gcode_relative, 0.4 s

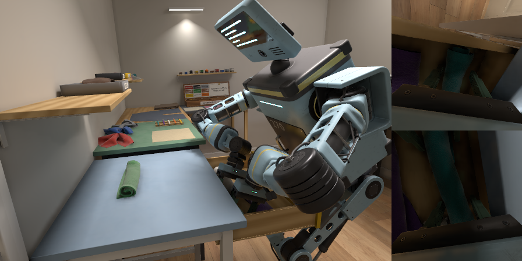R 371 11 674, 42 27 -87, 90 0 44, 60. L 362 143 674, 41 -3 -91, 91 0 41, 63. Base. Camera 614 795 1162, -17 -95 -25, -98 19 -5

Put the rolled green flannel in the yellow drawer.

T1 G91 G1 X-13.0 Y-1.2 Z15.3 A-0.1 B2.7 C0.1 S64.0
T2 G91 G1 X-9.5 Y-2.6 Z14.2 A0.0 B2.3 C0.0 S66.6
